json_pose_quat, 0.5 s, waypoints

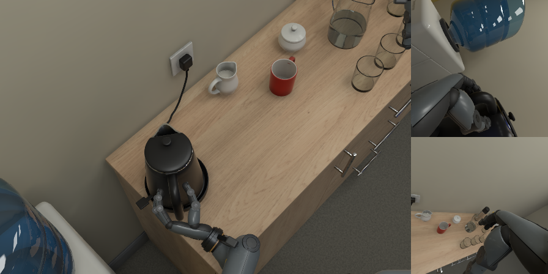R 584 22 563, 0 0 -100, 100 0 0, 96, tips 17 -13 122, 29 106 124, 6 107 125, -18 107 121. L 392 479 171, 92 27 29, 27 -96 4, 47, tips 16 -15 124, 26 -78 125, 6 -78 124, -15 -78 121. Camera -29 362 1242, 47 3 -88, 1 -100 -3
{"right": {"position": [0.584, 0.022, 0.563], "rotation": [0.000, -0.707, -0.707, 0.000], "gripper": 0.096, "thumb": [0.017, -0.013, 0.122], "index": [0.029, 0.106, 0.124], "middle": [0.006, 0.107, 0.125], "ring": [-0.018, 0.107, 0.121]}, "left": {"position": [0.392, 0.479, 0.171], "rotation": [0.099, -0.590, -0.095, -0.796], "gripper": 0.047, "thumb": [0.016, -0.015, 0.124], "index": [0.026, -0.078, 0.125], "middle": [0.006, -0.078, 0.124], "ring": [-0.015, -0.078, 0.121]}}

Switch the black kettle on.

{"left": {"position": [0.346, 0.467, 0.171], "rotation": [0.078, -0.652, -0.066, -0.752], "thumb": [0.016, -0.015, 0.123], "index": [0.026, -0.078, 0.124], "ring": [-0.016, -0.078, 0.121]}}
